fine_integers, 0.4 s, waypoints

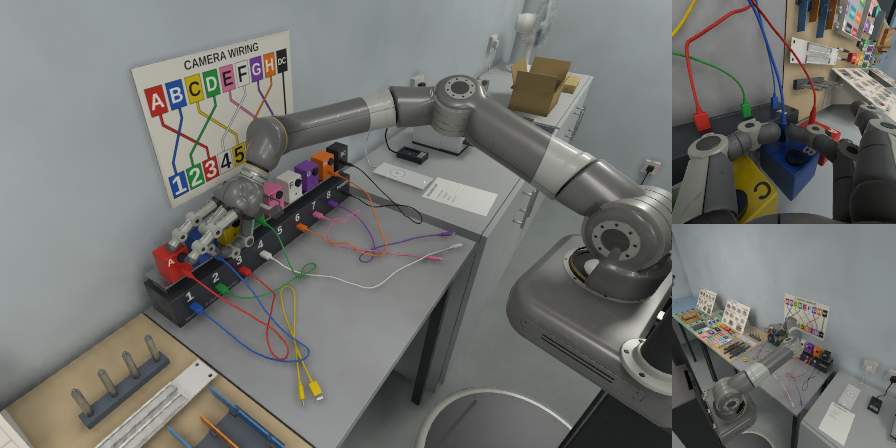R 639 488 997, -15 68 -72, -16 70 69, 5, tips 0 -16 158, 30 95 176, 0 12 161, -30 94 176. Base. Camera 1 725 1558, 59 -54 -60, -67 -75 1
63930,48846,99736,3084,-28269,-11400,456,0,-1633,15839,3034,9482,17607,0,1154,16119,-3034,9405,17608,0,0,0

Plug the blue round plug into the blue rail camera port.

63830,48881,99707,3083,-28259,-11392,1714,0,-2136,15749,3034,11737,16316,0,1889,16072,-3034,11405,16509,-8,1,0
